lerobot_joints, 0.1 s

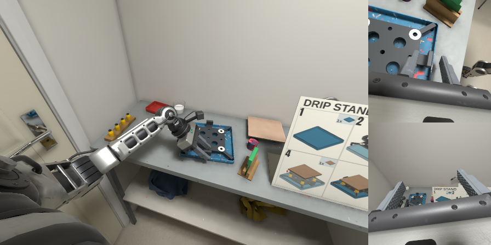R joints 102 61 -37 123 -97 76 39, 397 -179 585, 86 48 -19, 49 -87 0, 110. L joints 23 36 -18 88 -103 74 -56, 503 200 42, 27 -66 -70, -92 -38 0, 45. Torso joints 464. Base. Head 33 38. Camera 113 47 500, 66 43 -61, 55 -84 0
{"right_j1.pos": 101.9, "right_j2.pos": 60.6, "right_j3.pos": -36.8, "right_j4.pos": 123.3, "right_j5.pos": -97.2, "right_j6.pos": 76.4, "right_j7.pos": 39.3, "right_grip.pos": 100, "left_j1.pos": 23.4, "left_j2.pos": 35.5, "left_j3.pos": -17.8, "left_j4.pos": 87.9, "left_j5.pos": -103.5, "left_j6.pos": 73.9, "left_j7.pos": -55.9, "left_grip.pos": 41, "t1.pos": 464.3, "forward.pos": 0.0, "left.pos": 0.0, "turn_left.pos": 0.0, "pan.pos": 33.1, "tilt.pos": 37.9}

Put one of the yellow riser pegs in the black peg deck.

{"right_j1.pos": 101.9, "right_j2.pos": 60.6, "right_j3.pos": -36.7, "right_j4.pos": 123.2, "right_j5.pos": -97.2, "right_j6.pos": 76.4, "right_j7.pos": 39.3, "right_grip.pos": 100, "left_j1.pos": 23.8, "left_j2.pos": 35.9, "left_j3.pos": -17.6, "left_j4.pos": 88.7, "left_j5.pos": -103.2, "left_j6.pos": 74.4, "left_j7.pos": -55.0, "left_grip.pos": 41, "t1.pos": 464.4, "forward.pos": 0.0, "left.pos": 0.0, "turn_left.pos": 0.0, "pan.pos": 33.0, "tilt.pos": 37.7}
